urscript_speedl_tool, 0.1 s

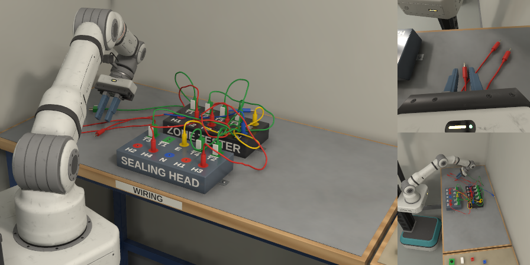R -262 755 1667, -32 68 -66, -90 1 44, 23. Base. Camera 805, 1 43 90, 100 -2 0

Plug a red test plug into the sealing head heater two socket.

speedl(in_tool([-0.016, 0.007, 0.065, -0.07, 0.10, 0.04]), a=5)
rq_move(202)
set_base([0.000, 0.000, 0.00])
